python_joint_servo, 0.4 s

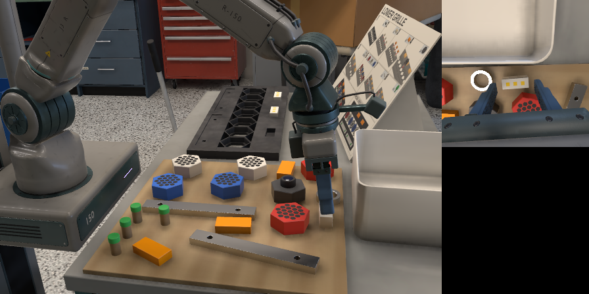R joints 16 34 5 90 -1 49 -15, 634 -119 888, 14 1 -99, 6 -100 0, 63. Torso joints 426. Camera 624 -800 1276, -21 89 -41, 98 21 -5
arm.servo_j([0.277, 0.592, 0.082, 1.567, -0.013, 0.847, -0.261])
arm.gripper.move(0.063)
torso.move(0.426)

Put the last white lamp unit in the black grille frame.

arm.servo_j([0.282, 0.611, 0.085, 1.598, -0.008, 0.790, -0.268])
